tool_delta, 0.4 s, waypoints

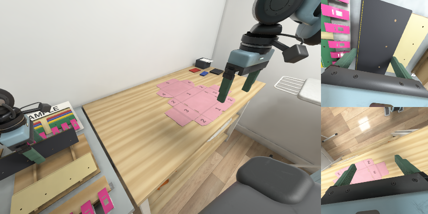R 227 194 318, 0 100 0, -87 0 -50, 110. L -430 381 244, 0 100 0, 64 0 -76, 97. Base. Camera 467, 0 62 78, 100 0 0

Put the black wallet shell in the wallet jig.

R500501500500500500500 L422552486500499501498 B500500500
